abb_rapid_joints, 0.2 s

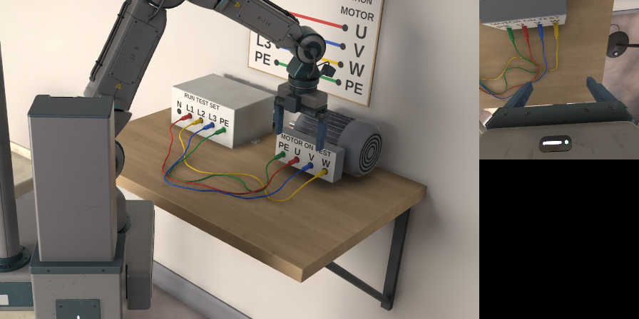R joints 55 21 -20 101 9 58 -32, 224 -463 185, 2 -2 -100, -72 -69 0, 110. Torso joints 509. Base. Camera -1280 -162 863, 89 -10 -44, -8 -100 5
MoveAbsJ [55.0,20.8,-20.0,100.8,9.2,58.4,-32.3], vmax, fine, tool0;
g_MoveTo 109.6;
Set_torso [508.5];
Set_base [0.0,0.0,0.0];

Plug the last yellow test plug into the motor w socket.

Stop;
